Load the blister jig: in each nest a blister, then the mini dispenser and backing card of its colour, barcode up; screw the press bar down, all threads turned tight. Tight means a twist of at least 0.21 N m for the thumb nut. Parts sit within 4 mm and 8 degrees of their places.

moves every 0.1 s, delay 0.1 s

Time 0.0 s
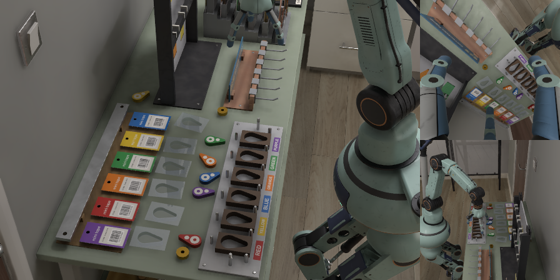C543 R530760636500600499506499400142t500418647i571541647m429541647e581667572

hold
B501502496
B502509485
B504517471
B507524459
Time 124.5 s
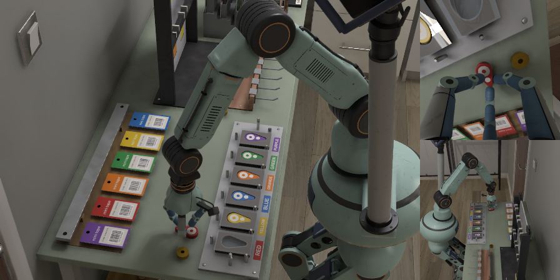C543 R483821512500600500403500475027t500477645i517510644m482510644e528686534

R508500501499539500500
R507500500499528500500
R504499500500515500500
hold
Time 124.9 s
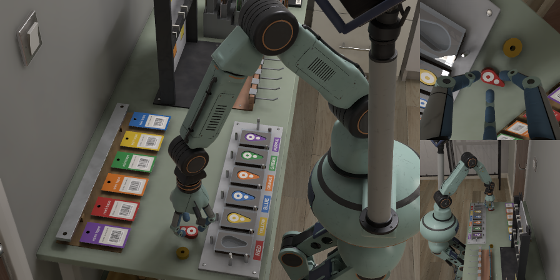C543 R486821512500600500403500523040t500472646i524514647m476514647e529685534

R501500500
hold
hold
hold
R500506501500500499500
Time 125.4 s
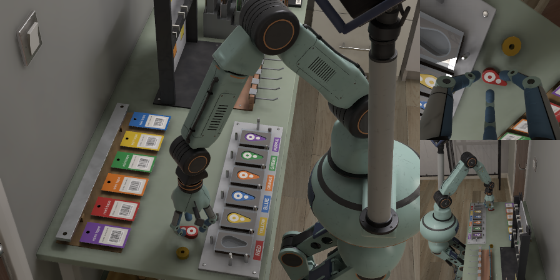C543 R486821512500600500404500528040t500472646i524514647m476514647e529685534

R500511501
R500512501500500499500
R500510500
R500506500
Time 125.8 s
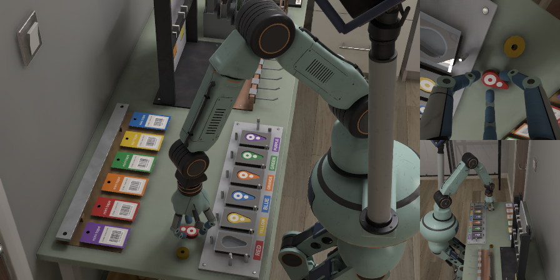C543 R487825512501600500404501528040t500472646i524514647m476514647e527687533

hold
hold
R500500500t500504500i496497500m505497500
hold
Rt500504500i495497500m505497500
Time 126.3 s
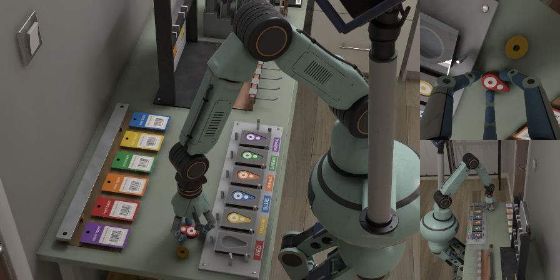C543 R487826512501600500404501528036t500474646i523513647m478513647e526688533

Ri499500500m501500500
Ri496498498m504498498
hold
R500499500
R500494500i497499499
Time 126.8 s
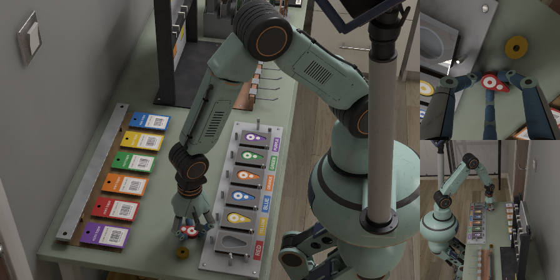C543 R487826512501600500404501528033t500475647i521512647m479512647e526688533

R500487500500498500500t500502499
R503481499500488500500
R506478497500476500500
R508481496500463500500
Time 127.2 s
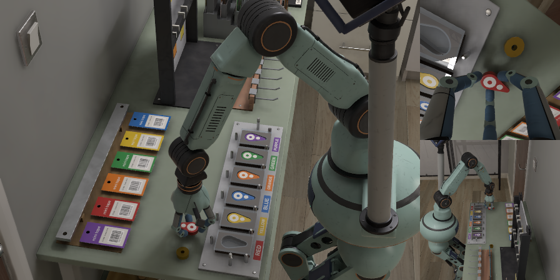C543 R487820512501600500401501515033t500475647i521512647m479512647e531683534

R508487496500454500500
R509492495500450500500
R511494495500449500500
R512495494500449500500
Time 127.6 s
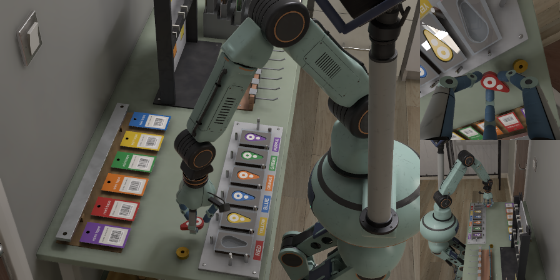C543 R491815510501600500409501458033t500475646i521512647m479512647e534681535

R512496494500449500500
R513498494500450499500
R513499494500450499500
R513499494500450500500
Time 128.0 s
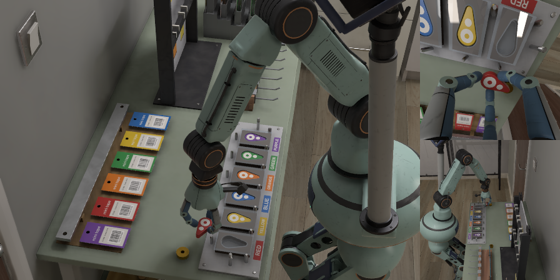C543 R497813508501600500471500404033t500475646i521512647m479512647e538678534

R513500494500449500500
R512500493500449500500
R512500493499450500500
R512500494499450500500
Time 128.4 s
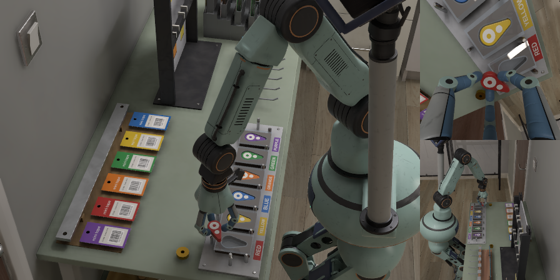C543 R502813505501600500537500407033t500475646i521512647m479512647e540677533

R513501494500449500500
R514502493500451500500
R515504493500457500500
R511506495500473500500
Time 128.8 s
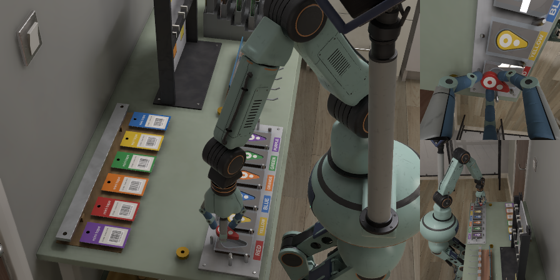C543 R508814502501600500593499464033t500475646i521512647m479512647e542676531

R506507497500490500500
R502505499
hold
hold
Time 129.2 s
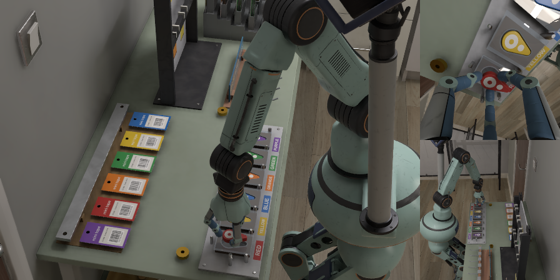C543 R510816501501600500598499480033t500475646i521512647m479512647e541677530

R500500500500500500500
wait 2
R500504501502501501500
R500507501504501502500
R500508500
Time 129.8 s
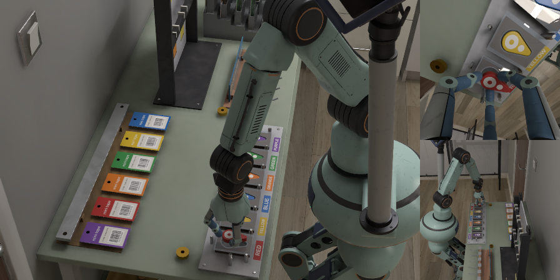C543 R510817501500600501598500480033t500475646i521512647m479512647e541677529

R500507499501500501500
R500505500
hold
hold
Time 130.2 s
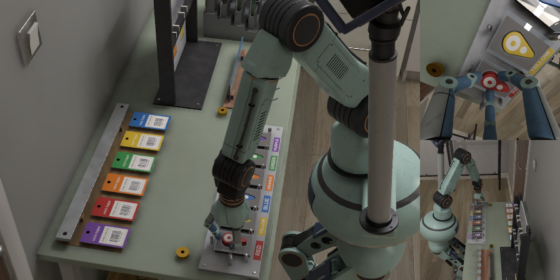C543 R510820501498600504598502479033t500475646i521512647m479512647e539679527

Rm502499499
Ri498499499
Rt500501500i499500500m501500500
R500499500t500499500i501500500m499500500
Rt500496500i503502500m497501500
Rm497502500
hold
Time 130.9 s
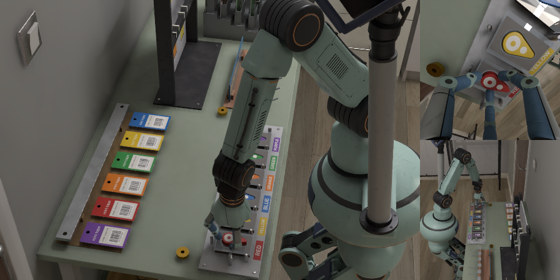C543 R510819501498600504598502479037t500473647i523513647m477513647e539679527

hold
R500496500
R500491500
R500488500
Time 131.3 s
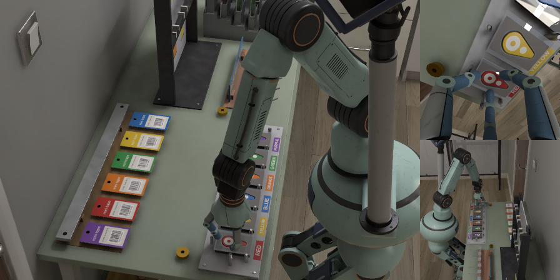C543 R510819501498600504598502479041t500471647i524514647m476514647e540679527

R500488500
R500491500
hold
hold
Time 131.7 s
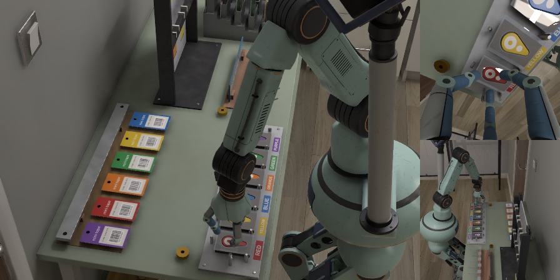C543 R510814501498600504598503479041t500471647i524514647m476514647e543676530

hold
R496496502t500488500i510506500m490506500
R490491504500503500500t500478500i519511500m481511500
R478492509500514500500
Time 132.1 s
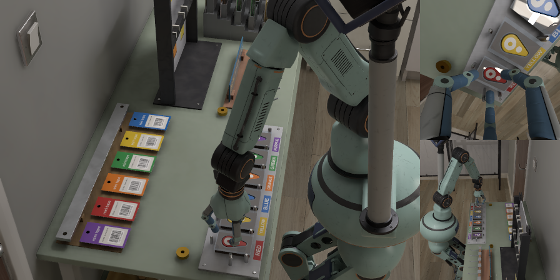C543 R509813502498600504598502479053t500465647i529517647m471517647e543676530

R467496514499527501500
R464499515499539501500
R464499515499547501500
R465500515499550502500
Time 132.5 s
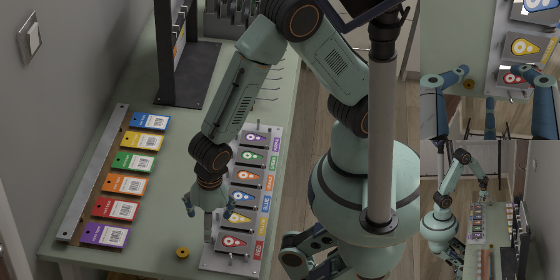C543 R496811507499600503578503438084t500450647i543525647m457525647e540677533

R465500515499551502500
R465500515499550501500
R465500515499551501500
R465500515499552501500
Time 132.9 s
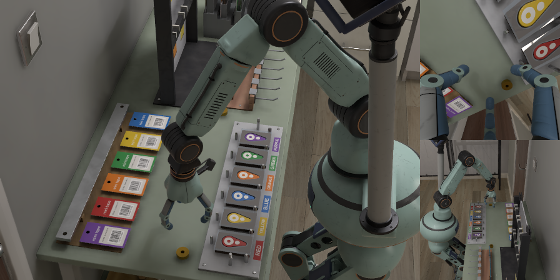C543 R480811514500600502513502401084t500450647i543525647m457525647e533681536

R465500515499550501500
R465500515499550501500
R465501515499551501500
R465500514499551501500
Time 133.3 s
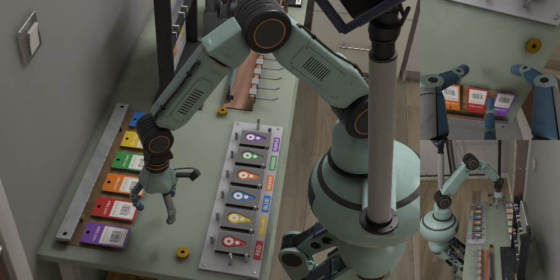C543 R465811520501600501441501419084t500450647i543525647m457525647e526687538

R465500515500551501500
R466503515500551501500
R466507514499549500500
R470514512499540500500
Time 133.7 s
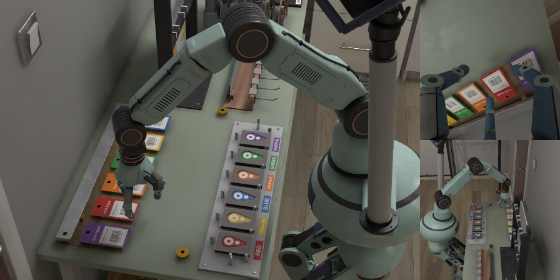C543 R450812527501600500402501482084t500450647i543525647m457525647e518695541

R476521510500530501500
R486520506500517501500
R495514502
R500507500
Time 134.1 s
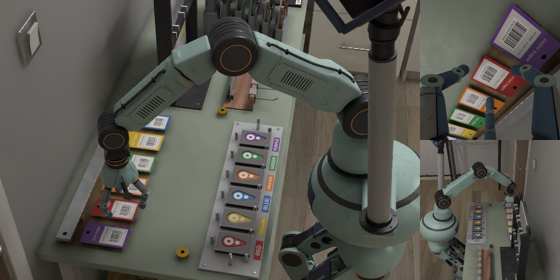C543 R442820530501600500402501520084t500450647i543525647m457525647e511705542

hold
R500500500500500500500
hold
hold
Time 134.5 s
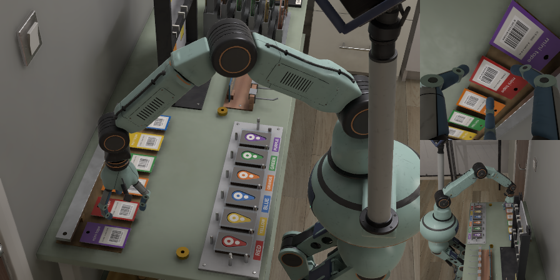C543 R442821530501600500402501520084t500450647i543525647m457525647e510705542

R500506500
R500511500
R500512500
R499510500
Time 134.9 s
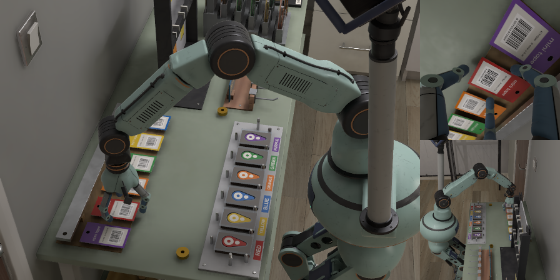C543 R442824530501600500402501520084t500450647i543525647m457525647e509708542

R500506500
R500502500
hold
hold
Rt500505500i496498500m504497500
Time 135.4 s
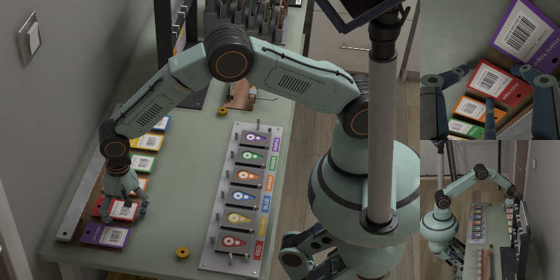C543 R442826530501600500402501519084t500450647i543525647m457525647e508709542

hold
Rt500505500i496498500m504498500
Rt500501500i498499500
hold
hold
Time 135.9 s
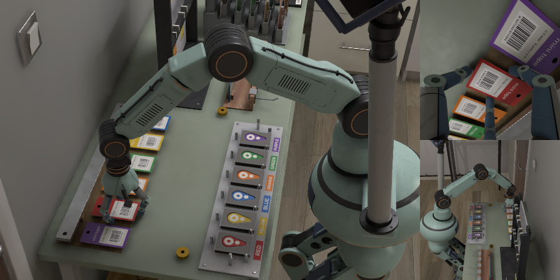C543 R442826530501600500402501519076t500454647i540523647m460523647e508708542

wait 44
R500499500
R500494500
R502487499
R509478496
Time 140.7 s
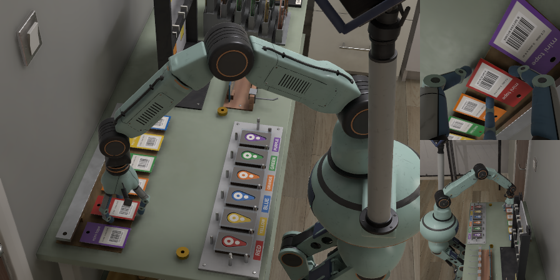C543 R442823530501600500402501519076t500454647i540523647m460523647e509707542

R518472493
R531477488
R542487483
R548495480
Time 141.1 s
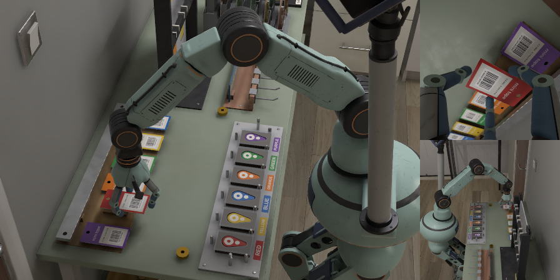C543 R451815526500600500402500520076t500454647i540523647m460523647e516698541

R550498480
R549499480
R548500480
R549500480
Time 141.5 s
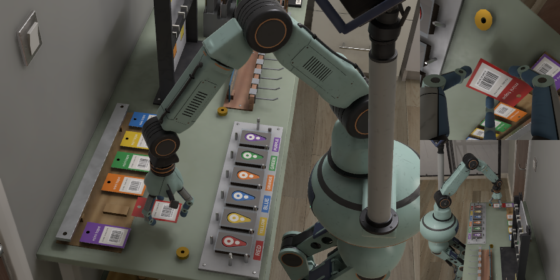C543 R473814517500600500402500519076t500454647i540523647m460523647e526687538

R549500480
R549500480
R548500480
R548500480
